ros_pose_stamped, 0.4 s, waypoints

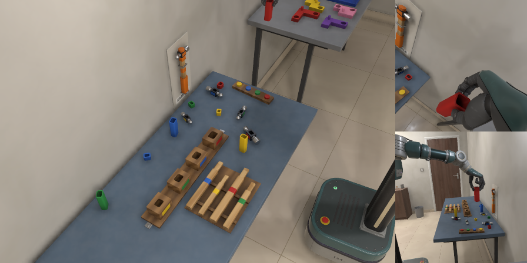R 677 -328 414, 1 0 -100, 100 1 1, 25, tips 15 26 124, 24 66 125, 7 66 125, -10 43 56, -22 42 51. Base. Camera 217 1210 1304, 33 -58 -74, -89 -46 -4
pose: {position: {x: 0.6772, y: -0.3284, z: 0.4137}, orientation: {x: 0.704, y: 0.710, z: 0.005, w: 0.003}}
gripper: {position: 0.0246}
thumb: {thumb_x: 0.0152, thumb_y: 0.0265, thumb_z: 0.1240}
index: {index_x: 0.0238, index_y: 0.0659, index_z: 0.1252}
middle: {middle_x: 0.0065, middle_y: 0.0662, middle_z: 0.1251}
ring: {ring_x: -0.0104, ring_y: 0.0425, ring_z: 0.0556}
little: {little_x: -0.0220, little_y: 0.0418, little_z: 0.0507}
base: {forward: 0.0000, left: 0.0000, turn_left: 0.000}

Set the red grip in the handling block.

pose: {position: {x: 0.6774, y: -0.3280, z: 0.4135}, orientation: {x: 0.704, y: 0.710, z: 0.005, w: 0.003}}
gripper: {position: 0.0101}
thumb: {thumb_x: 0.0171, thumb_y: 0.0450, thumb_z: 0.1184}
index: {index_x: 0.0219, index_y: 0.0558, index_z: 0.1224}
middle: {middle_x: 0.0061, middle_y: 0.0570, middle_z: 0.1219}
ring: {ring_x: -0.0107, ring_y: 0.0428, ring_z: 0.0553}
little: {little_x: -0.0213, little_y: 0.0410, little_z: 0.0513}
base: {forward: 0.0012, left: 0.0314, turn_left: -0.006}
